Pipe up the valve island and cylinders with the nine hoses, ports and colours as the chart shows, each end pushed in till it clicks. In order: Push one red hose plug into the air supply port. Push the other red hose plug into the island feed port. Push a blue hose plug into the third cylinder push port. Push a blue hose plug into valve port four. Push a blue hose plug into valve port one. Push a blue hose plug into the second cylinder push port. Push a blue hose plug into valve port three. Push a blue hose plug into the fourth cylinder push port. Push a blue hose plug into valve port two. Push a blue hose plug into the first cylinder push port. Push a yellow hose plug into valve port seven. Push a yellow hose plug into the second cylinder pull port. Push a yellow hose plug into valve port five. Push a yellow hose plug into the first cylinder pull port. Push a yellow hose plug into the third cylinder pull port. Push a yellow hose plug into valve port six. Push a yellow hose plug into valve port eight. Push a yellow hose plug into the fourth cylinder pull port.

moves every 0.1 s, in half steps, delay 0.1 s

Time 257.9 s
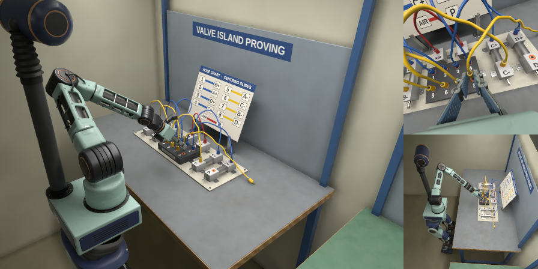C529 R477703582550576541563500422015e374603522

R500502500
hold
hold
hold
R499510499
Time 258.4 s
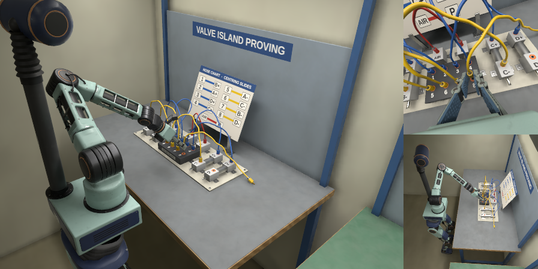C529 R477703582550576541563500422015e374603522

R496518496501500499500
R497516497
R499508499
R500508500
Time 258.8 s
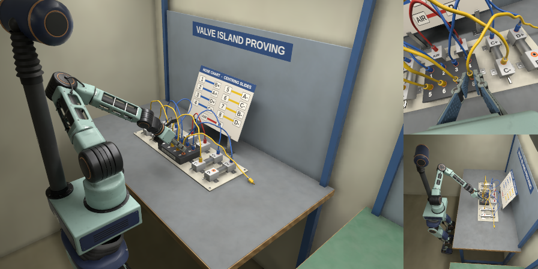C529 R477706581550576541563500422015e372607523

R500512500
R500514500
R500516500499500501500
Re500514506
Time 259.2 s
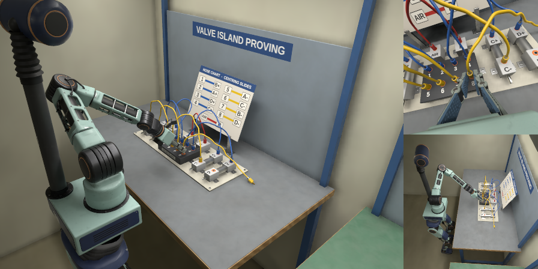C529 R477708581551576541563500422015e372609523

hold
R499506501
hold
R500508500
